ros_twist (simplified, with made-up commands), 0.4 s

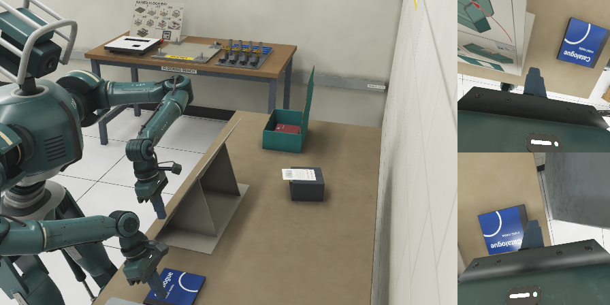R 505 -241 877, 42 0 -91, -1 -100 0, 0. L 405 1 933, 25 1 -97, 2 -100 -1, 0. Base. Camera 924 -1090 1757, -25 85 -46, 96 29 1

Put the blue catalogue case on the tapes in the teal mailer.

right_twist: {linear: {x: 0.000, y: 0.000, z: 0.000}, angular: {x: 0.00, y: 0.00, z: 0.00}}
right_gripper: {position: 0.000}
left_twist: {linear: {x: 0.120, y: -0.126, z: -0.056}, angular: {x: -0.01, y: -0.22, z: -0.03}}
left_gripper: {position: 0.000}
cmd_vel: {linear: {x: 0.000, y: 0.000}, angular: {z: 0.000}}
